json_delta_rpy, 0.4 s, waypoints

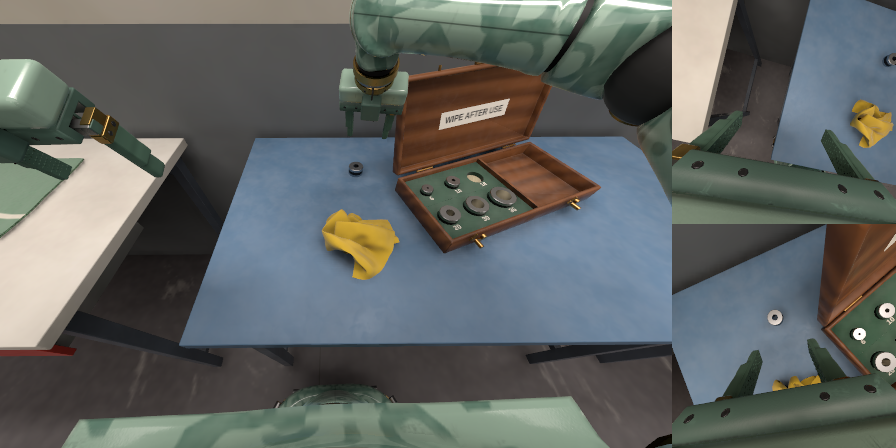R 618 -87 182, 35 -6 -94, -18 -98 0, 64. L 409 281 262, 34 0 -94, 0 -100 0, 110. Base. Camera 170 -2 444, 60 -2 -80, -4 -100 0

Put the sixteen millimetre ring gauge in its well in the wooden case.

{"right": {"position": {"x": 59.3, "y": 5.6, "z": -116.8}, "rotation": {"roll": -0.3, "pitch": -1.1, "yaw": -0.4}, "grip": 0.61}, "left": {"position": {"x": -0.3, "y": -0.4, "z": 0.2}, "rotation": {"roll": -0.1, "pitch": 0.0, "yaw": 0.0}}, "base": {"forward": 0.0, "left": 0.2, "turn_left": 0.0}}
